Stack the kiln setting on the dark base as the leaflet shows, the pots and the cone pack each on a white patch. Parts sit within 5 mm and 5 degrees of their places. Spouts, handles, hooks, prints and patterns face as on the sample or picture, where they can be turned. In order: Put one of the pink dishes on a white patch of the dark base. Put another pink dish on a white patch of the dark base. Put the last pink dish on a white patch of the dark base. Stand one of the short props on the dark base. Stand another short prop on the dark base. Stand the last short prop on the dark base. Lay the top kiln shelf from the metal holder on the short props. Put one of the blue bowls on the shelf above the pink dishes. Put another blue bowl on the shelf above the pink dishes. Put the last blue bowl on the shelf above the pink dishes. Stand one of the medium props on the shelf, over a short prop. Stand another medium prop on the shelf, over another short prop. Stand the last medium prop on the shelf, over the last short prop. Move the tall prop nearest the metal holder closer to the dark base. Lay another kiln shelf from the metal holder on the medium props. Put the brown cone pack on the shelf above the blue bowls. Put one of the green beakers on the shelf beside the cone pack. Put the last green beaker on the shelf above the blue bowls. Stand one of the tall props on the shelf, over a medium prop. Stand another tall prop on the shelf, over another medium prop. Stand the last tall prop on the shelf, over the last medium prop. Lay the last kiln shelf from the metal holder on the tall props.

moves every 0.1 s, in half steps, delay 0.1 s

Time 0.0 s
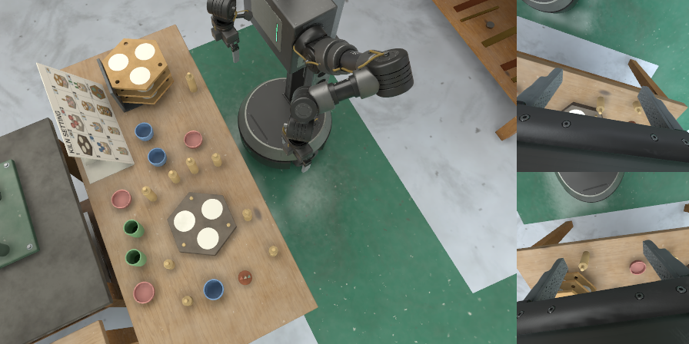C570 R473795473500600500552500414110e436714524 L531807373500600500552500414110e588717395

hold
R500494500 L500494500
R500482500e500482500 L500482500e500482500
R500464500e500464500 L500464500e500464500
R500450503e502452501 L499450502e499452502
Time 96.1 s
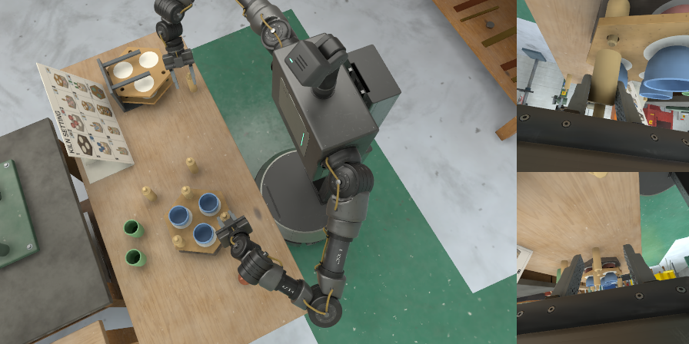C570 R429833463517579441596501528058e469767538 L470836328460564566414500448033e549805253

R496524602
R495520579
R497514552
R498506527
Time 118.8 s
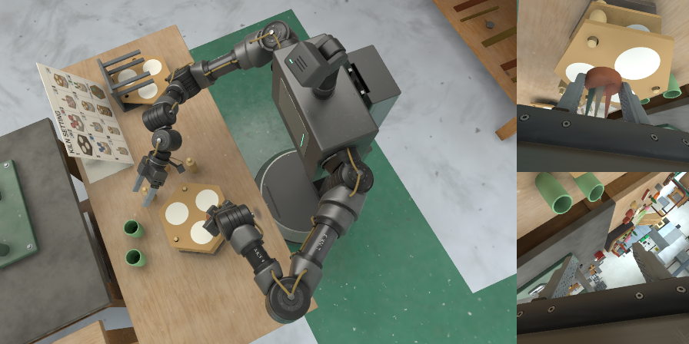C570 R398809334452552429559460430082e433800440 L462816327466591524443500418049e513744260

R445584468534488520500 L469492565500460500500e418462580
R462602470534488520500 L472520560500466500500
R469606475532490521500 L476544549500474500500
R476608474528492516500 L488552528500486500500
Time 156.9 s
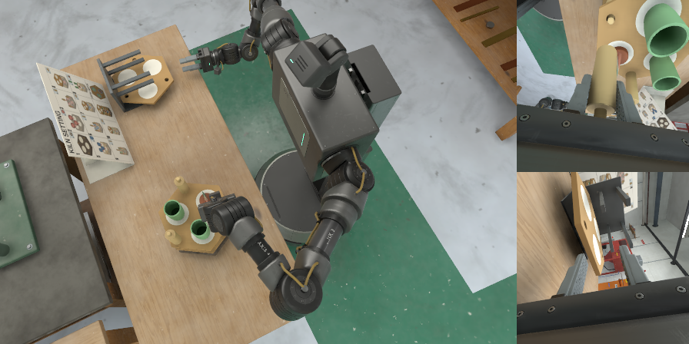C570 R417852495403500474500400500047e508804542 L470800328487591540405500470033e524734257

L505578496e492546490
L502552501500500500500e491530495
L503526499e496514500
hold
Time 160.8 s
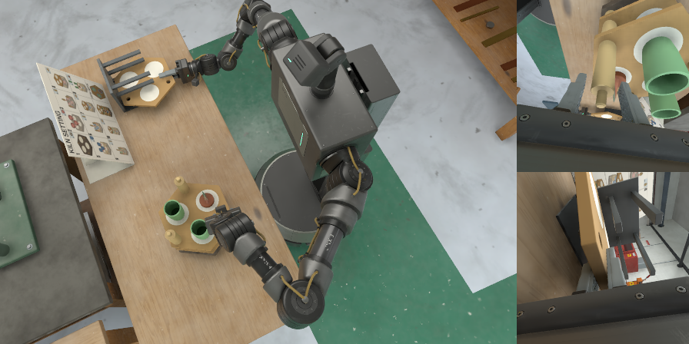C570 R397857481404504474496400499012e499816533 L473810322483589541407499463047e531743250

R567490405498480508500 L533522440510462506500
R572492398498470508500e509510493 L529528443509462508500e594536467
R575492393497462505500 L528532445508460507500
R576492391497460505500 L527532446509460505540
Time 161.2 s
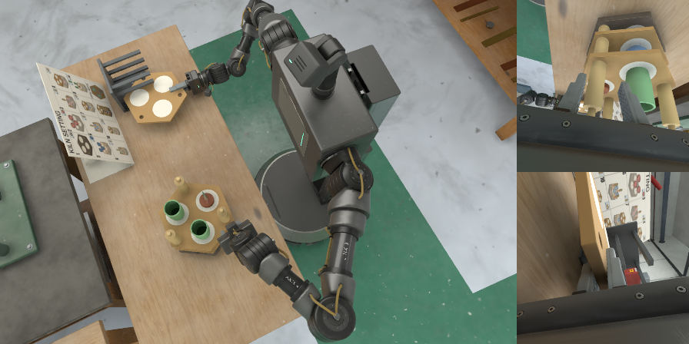C570 R411856461410503456497400499012e501817533 L479815310468586540421499439047e550750243

R578494391497460505500 L530534446510462506540
R579490393496460507500 L527534446508464507540
R575468400494458506500 L527530453504476505540
R564442415494460506500 L520520466502490501540
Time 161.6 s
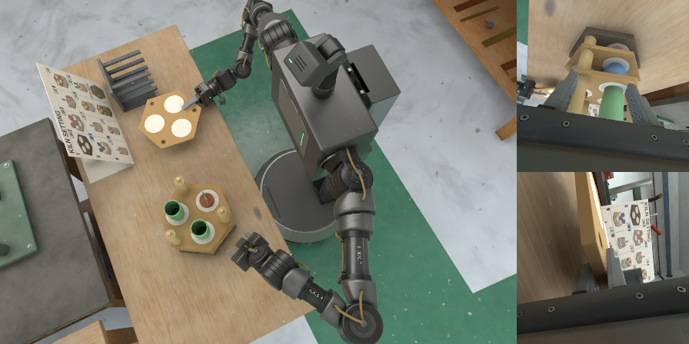C570 R426855439427503432497400498012e499816533 L484822299456582536437500422083e567758241

R542408444494460506500 L510510483502498501527
R524386470495460504500e440404534 L503504495
R511370490492458505500e434378538
R510368492492458505500e440374527
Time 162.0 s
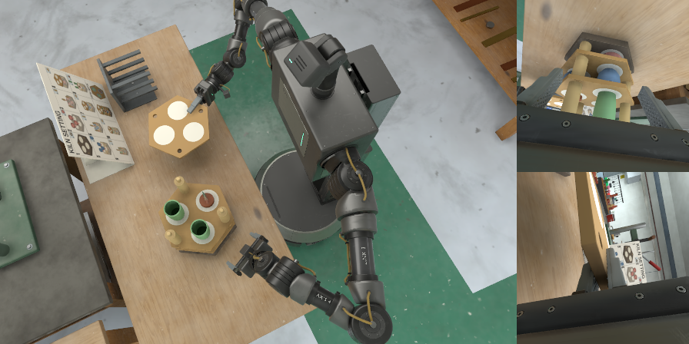C570 R432835432450503414498400498012e488797540 L486823297455582536438500422110e570759241

R509372484494460503500
R507372472494462503500
R507386448494462503500
R503398428492462505500
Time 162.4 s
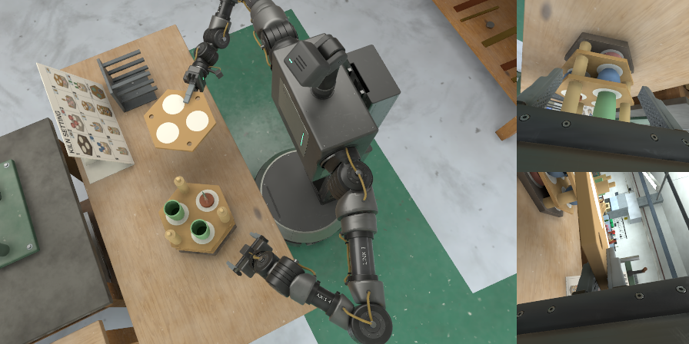C570 R434811426477504403498400496012e479777542 L486823297455582536438500422110e570759241

R501422408492462502500
R498436392490462501500
R498452385488462500500
R498456381488462500500
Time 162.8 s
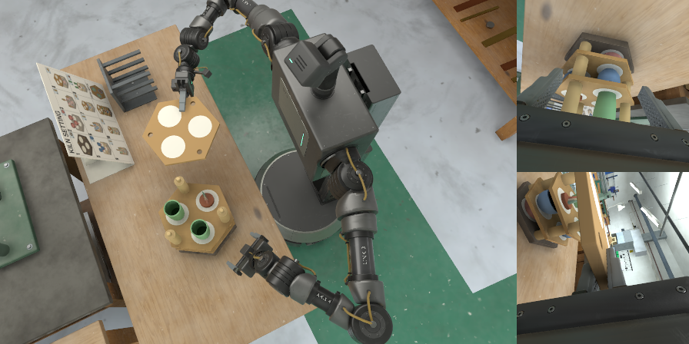C570 R435799406506504400500400496012e467795529 L486823297455582536438500422110e570759241

R498460381491462499500
R498458381491462499500
R500458382489462498500
R502460383490462497500e414498354
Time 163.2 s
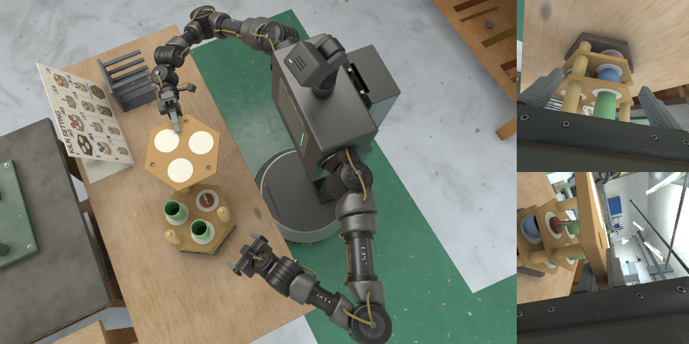C570 R434792382534503406501400497012e446803502 L486823297455582536438500422110e570759241

R501460384492462498500
R500462386494462499500
R500464386495464497500
R499472388495468497500
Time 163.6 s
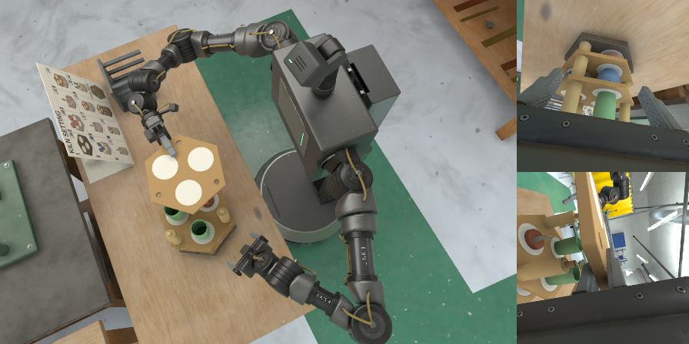C570 R434786359560503420501400498012e430793470 L486823297455582536438500422110e570759241

R498494397495476497500
R497520410495486497500
R498542441496496495500
R498548471
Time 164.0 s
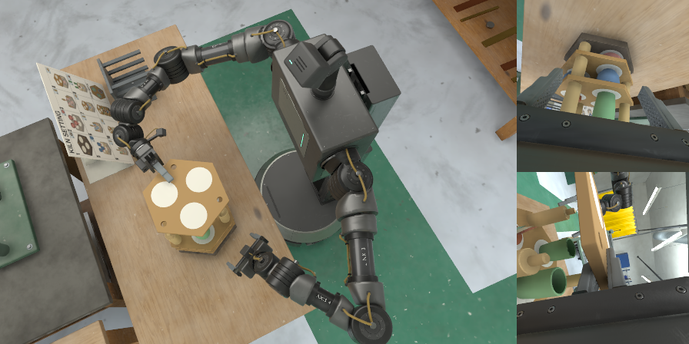C570 R434789341570503429502400498012e427784446 L486823297455582536438500422110e570759241

R500544496
R501528503
R502514504
hold
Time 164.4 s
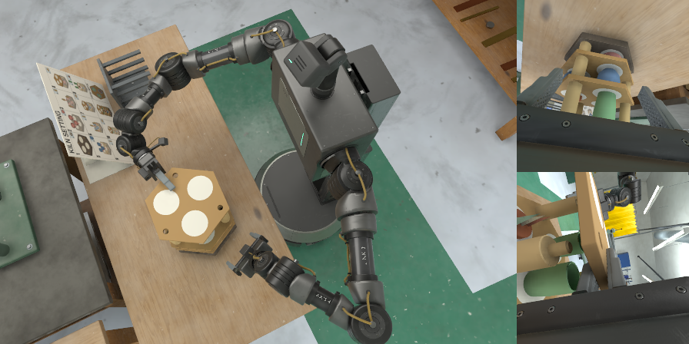C570 R433797340569503428502400498012e428787444 L485823297455582536438500422110e570759241

hold
hold
R501492503492500493500
hold
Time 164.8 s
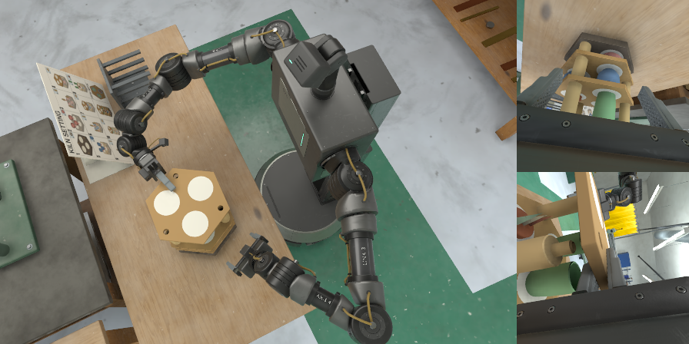C570 R433798340569502428501400498012e428787444 L486823297455582536438500422110e570759241

R502494501492500493500
hold
hold
R502492501494500494500
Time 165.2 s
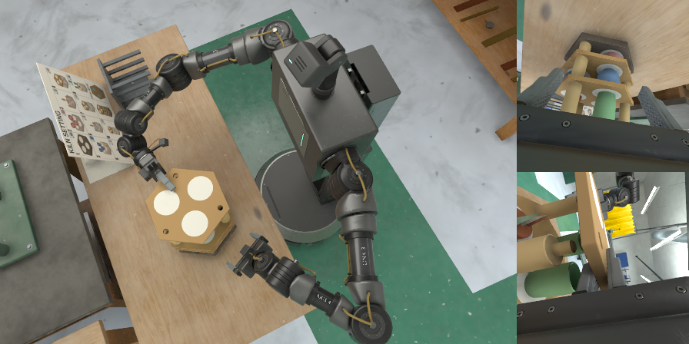C570 R433798340569501428500400499012e428788444 L486823297455582536438500422110e570759241

hold
L500498504
hold
hold
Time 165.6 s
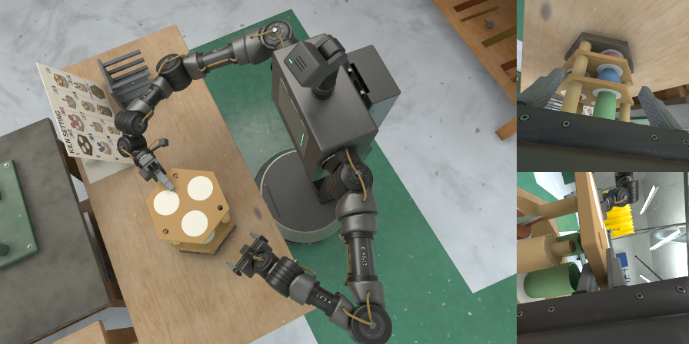C570 R433798340569500428500400500012e428788444 L485823297455582536438500422110e570759241

L502498501
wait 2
R504502500
R504510500
R504518500
R502518501
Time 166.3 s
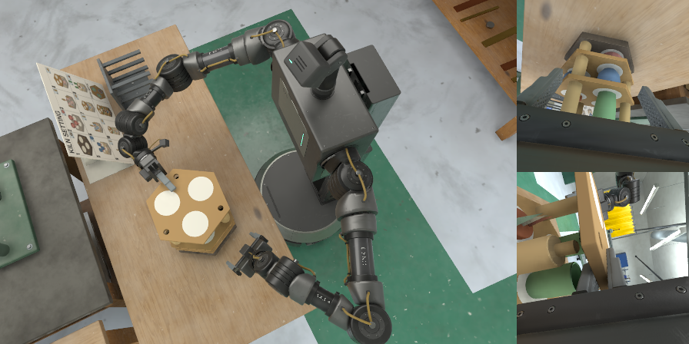C570 R434800340569500428500400500012e429789444 L485823297455582536438500422110e570759241

R502520501
R502520501
R502518501
R502514501
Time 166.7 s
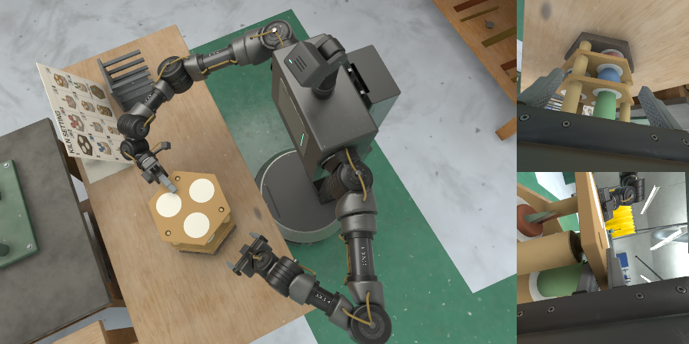C570 R434805340569500428500400500012e429791443 L485823297455582536438500422110e570759241

hold
R503500502498498499517
hold
hold
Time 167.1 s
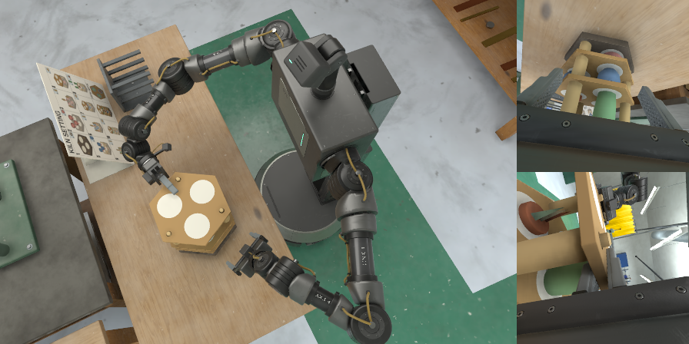C570 R434807340570501428500400500015e429791442 L485823297455582536438500422110e570759241

hold
R498502499500500500500
hold
hold
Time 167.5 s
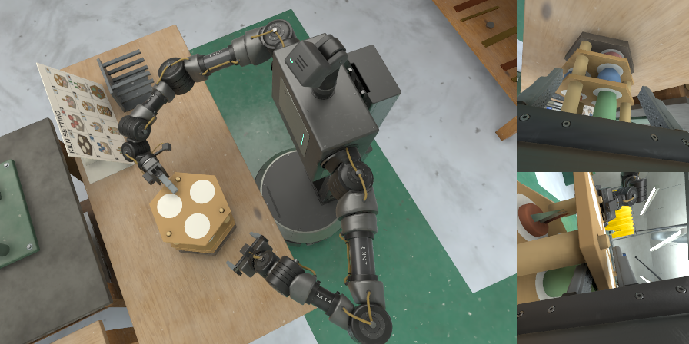C570 R434807340570500429500400500029e430791442 L485823297455582536438500422110e570759241

R502500501
hold
hold
hold
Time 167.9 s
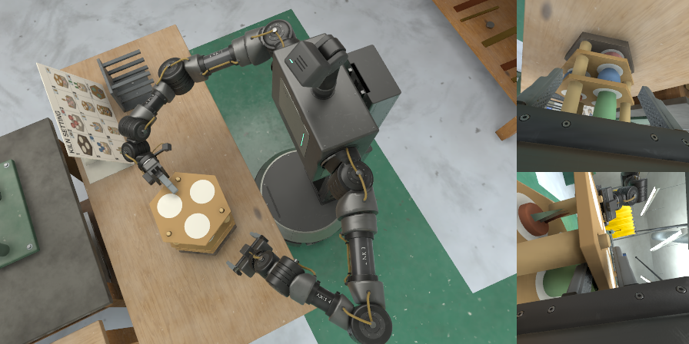C570 R434807340570500429500400500029e430791442 L486823297455582536438500422110e570759241

hold
R488500512
R477500524
R464500537
R456500546
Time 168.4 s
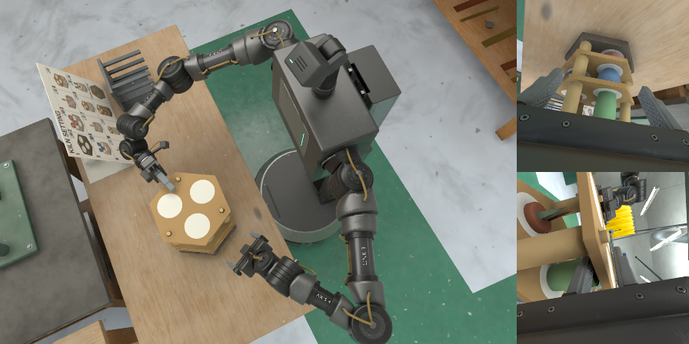C570 R430807344570500429500400500029e429789443 L486823297455582536438500422110e570759241

R440500562e488468525
R429498574e489462523
R422500582e490462517
R428498576500500500540e493466500
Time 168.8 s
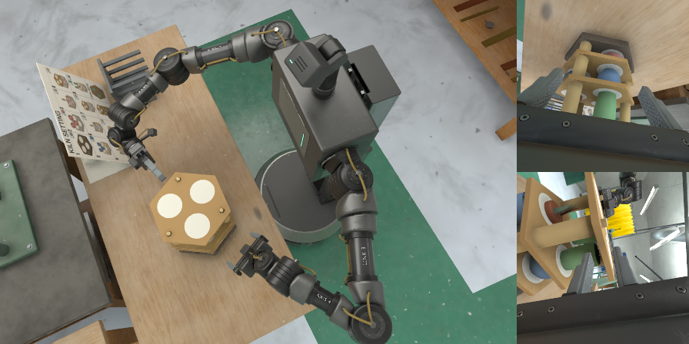C570 R416807358570500428500400500029e426782448 L486823297455582536438500422110e570759241

R445500558500500500540
R464498537500500500540
R485500517500500500540
R494500506500500500540
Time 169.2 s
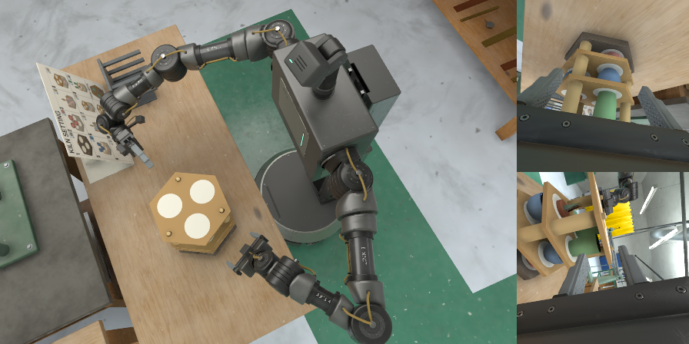C570 R408807367570500428500400500059e426779447 L486823297455582536438500422110e570759241

R500500500500500500540
R501500498500500500537
hold
hold
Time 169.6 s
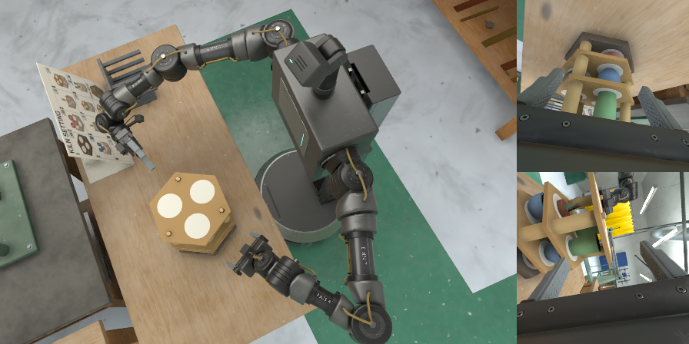C570 R408807367570500428500400500110e426779447 L486823297455582536438500422110e570759241

hold
hold
hold
hold
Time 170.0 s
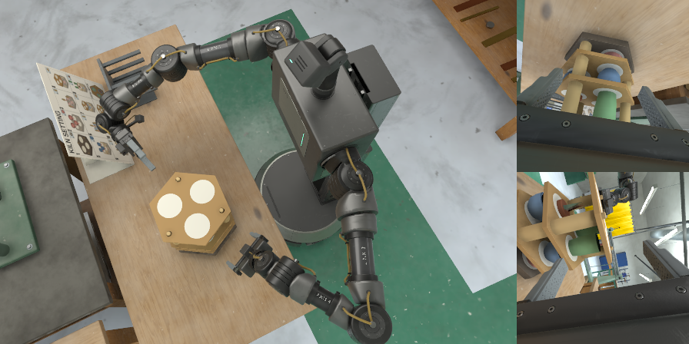C570 R408807367570500428500400500110e426779447 L486823297455582536438500422110e570759241

hold
hold
hold
hold
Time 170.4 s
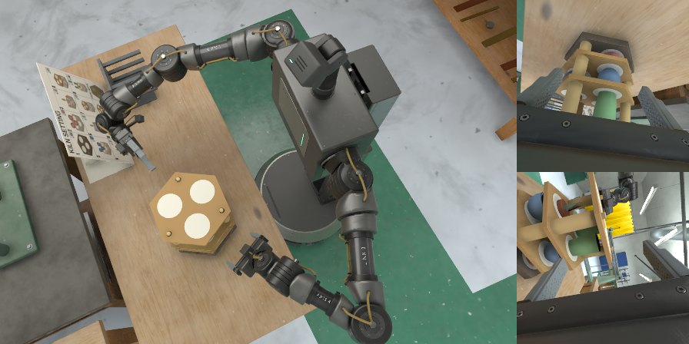C570 R408807367570500428500400500110e426779447 L486823297455582536438500422110e570759241

done
